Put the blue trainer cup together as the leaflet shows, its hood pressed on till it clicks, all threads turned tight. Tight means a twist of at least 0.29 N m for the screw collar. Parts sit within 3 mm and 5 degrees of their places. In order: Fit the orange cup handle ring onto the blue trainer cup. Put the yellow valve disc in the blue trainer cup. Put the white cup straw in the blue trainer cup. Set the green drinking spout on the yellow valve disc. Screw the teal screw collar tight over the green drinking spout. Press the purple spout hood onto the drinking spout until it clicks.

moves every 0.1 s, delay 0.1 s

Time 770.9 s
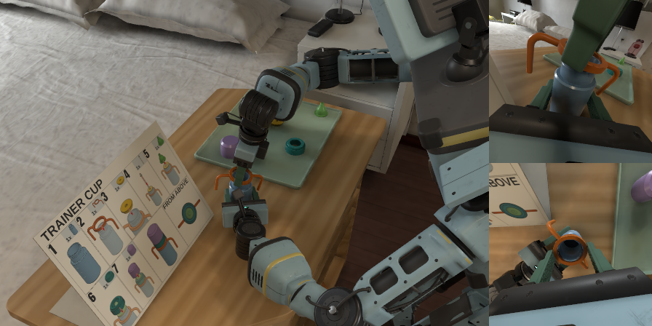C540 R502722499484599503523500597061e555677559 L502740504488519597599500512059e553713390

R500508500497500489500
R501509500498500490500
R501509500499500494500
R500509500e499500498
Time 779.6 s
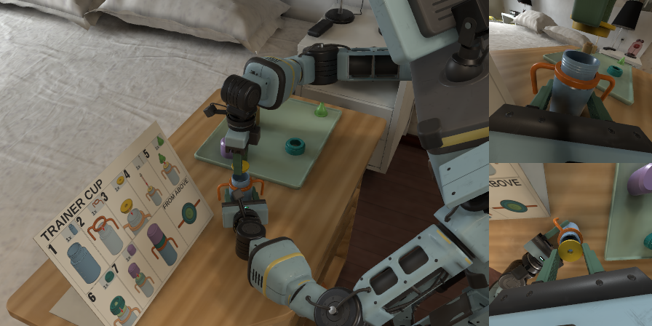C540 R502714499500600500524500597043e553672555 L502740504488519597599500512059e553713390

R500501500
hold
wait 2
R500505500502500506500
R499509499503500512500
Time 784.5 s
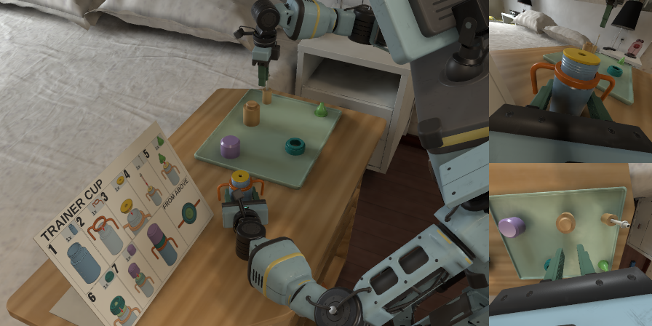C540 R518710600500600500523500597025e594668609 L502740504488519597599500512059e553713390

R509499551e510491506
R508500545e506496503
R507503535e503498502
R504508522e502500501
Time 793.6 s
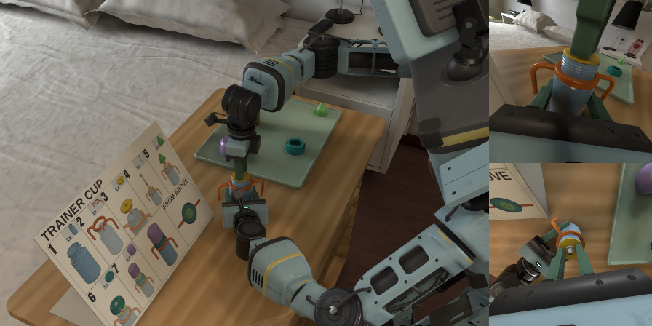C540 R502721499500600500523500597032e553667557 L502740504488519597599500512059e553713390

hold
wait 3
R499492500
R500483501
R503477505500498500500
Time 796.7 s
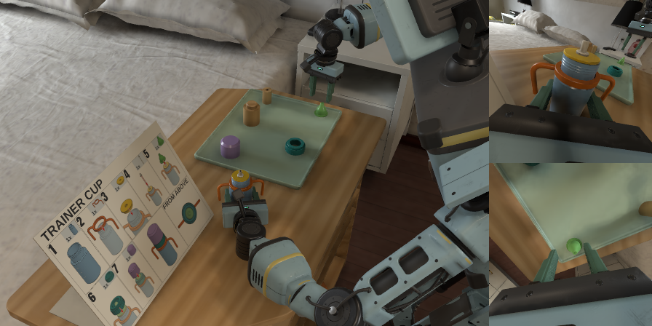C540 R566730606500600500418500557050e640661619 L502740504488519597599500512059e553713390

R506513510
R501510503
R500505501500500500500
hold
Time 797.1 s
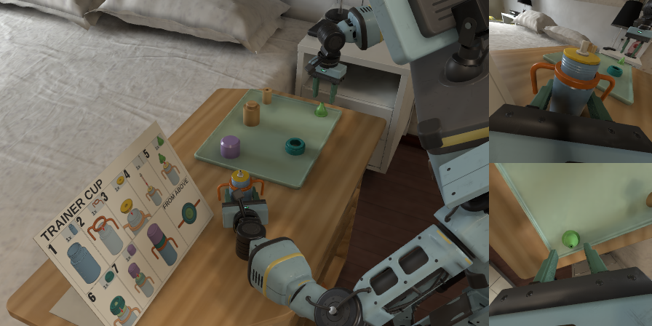C540 R567734609500600500417500556050e641661619 L502740504488519597599500512059e553713390

hold
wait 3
R499507500
R498515500
R498522500
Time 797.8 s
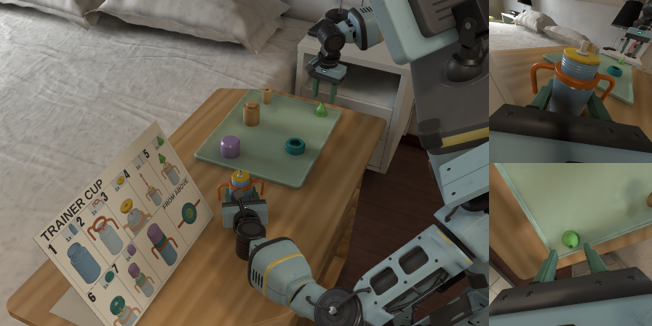C540 R567736609500600500417500556050e640662619 L502740504488519597599500512059e553713390

R499525500
R500522500
R500515500
R500507500
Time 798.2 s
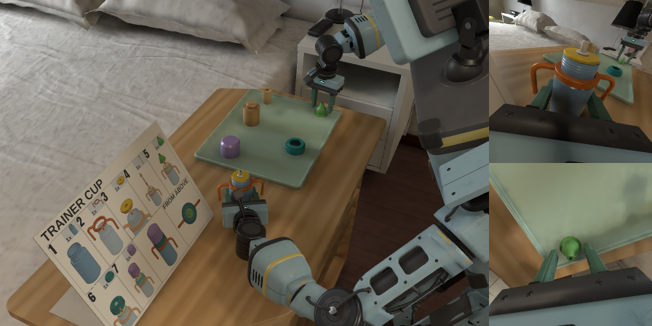C540 R567746609500600500417500556050e638664619 L502740504488519597599500512059e553713390

hold
hold
R499500500500500500477
hold
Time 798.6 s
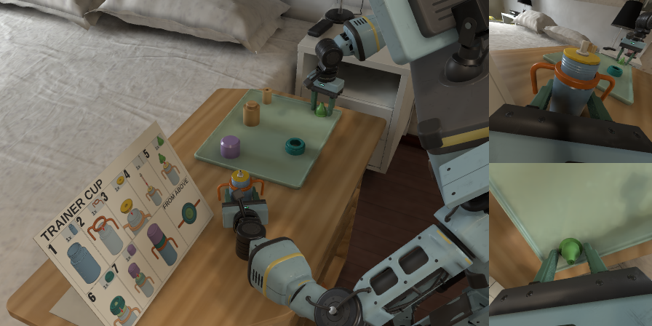C540 R567747609500600500417500556048e638664619 L502740504488519597599500512059e553713390

hold
R500500500
hold
R500500500500500500494
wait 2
R499492499
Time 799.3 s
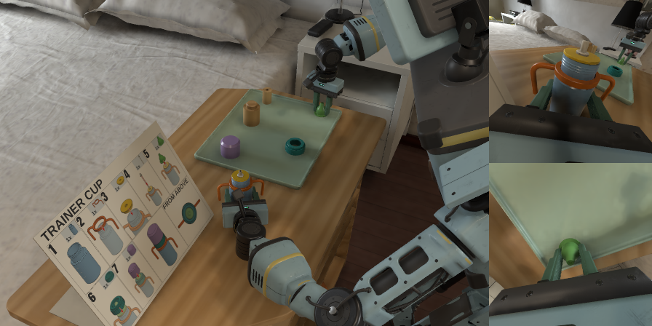C540 R566747609500600500417500556031e638664619 L502740504488519597599500512059e553713390

R498484497
R493479489
R487479479
R479482467
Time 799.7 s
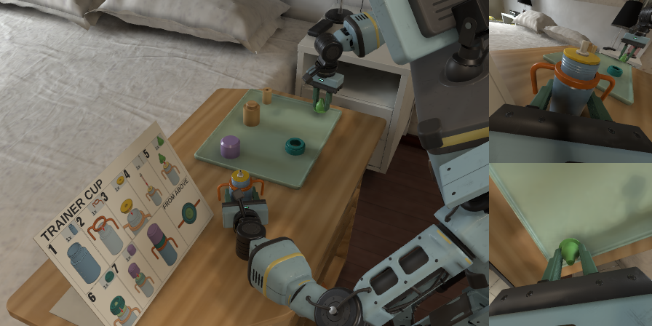C540 R564739604499600500417499556031e637663619 L502740504488519597599500512059e553713390

R474486460e467505500
R472487457e463502499
R473487457e462502497
R473488456
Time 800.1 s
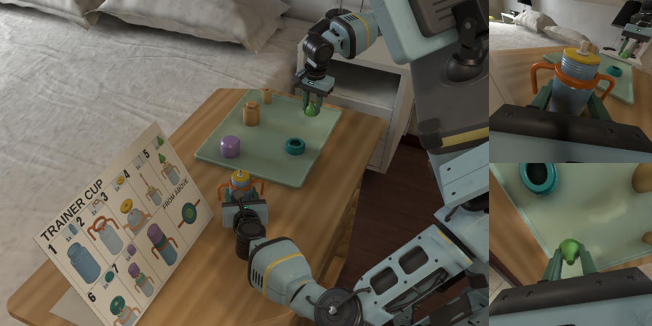C540 R553733586500600500417499556031e622665618 L502740504488519597599500512059e553713390

R472488456
R472488457
R473488457
R473488456
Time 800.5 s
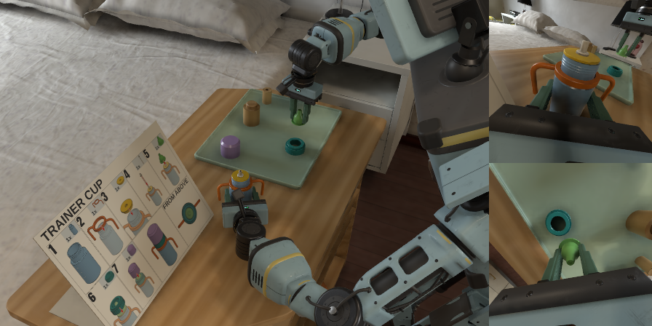C540 R542727567500600500417500556031e603667613 L502740504488519597599500512059e553713390

R473487456
R473487456e457498477
R472487456e457495474
R472487456e459495471
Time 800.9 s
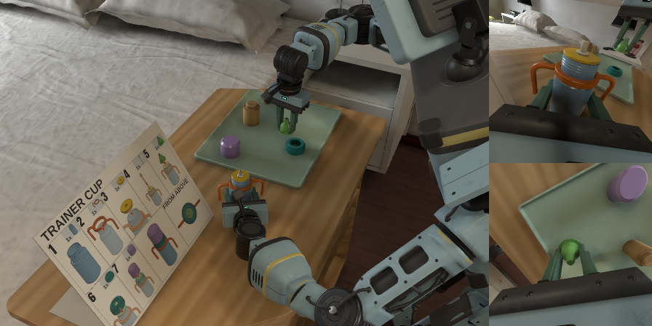C540 R531722548500600500417500556031e584666603 L502740504488519597599500512059e553713390

R473488457e462496469
R472487456e463495466
R473488457e466495464
R473487457e468494461
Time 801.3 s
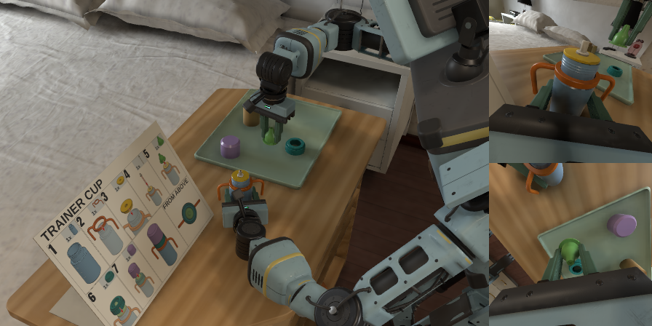C540 R519716529500600500417500556031e568664588 L502740504488519597599500512059e553713390

R473487457e471493460
R474488457e473493457
R473488457e476493455
R475489461e481493458
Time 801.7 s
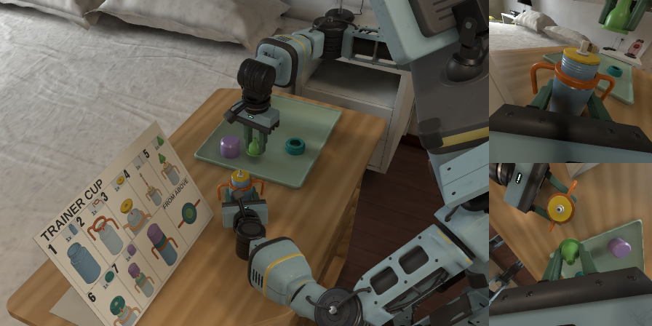C540 R508711510500600500417500556031e557661569 L502740504488519597599500512059e553713390

R480493467e486495464
R486504478
R492515488
R496519495
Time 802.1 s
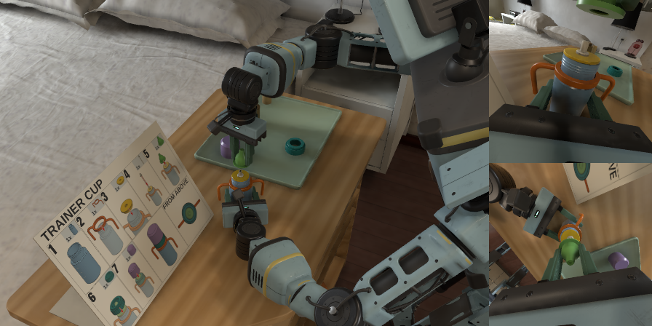C540 R502712499500600500417500556031e553661557 L502740504488519597599500512059e553713390

R499516498
R500510500
R500504501
hold
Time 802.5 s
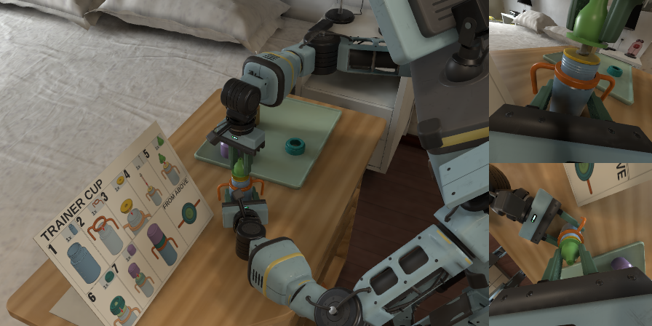C540 R502717499500600500417500556031e553664556 L502740504488519597599500512059e553713390

hold
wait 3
R500505500
R501509501
R501510501
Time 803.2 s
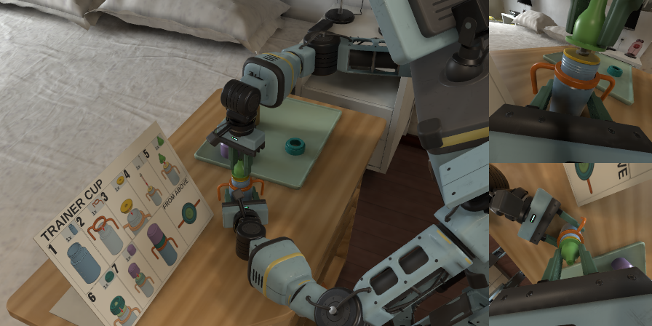C540 R502719499500600500417500556031e553665557 L502740504488519597599500512059e553713390

R500507500
R500505500
hold
R500502500
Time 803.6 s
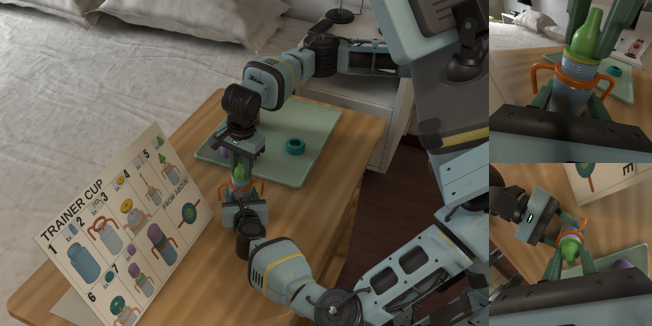C540 R502720499500600500417500556031e553666557 L502740504488519597599500512059e553713390

hold
R500502500500500500525
hold
hold
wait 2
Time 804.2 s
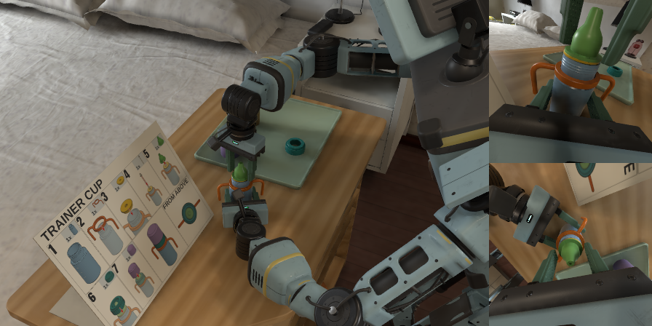C540 R502721499500600500417500556056e553666557 L502740504488519597599500512059e553713390

hold
R500492500
R500483500
R500473500
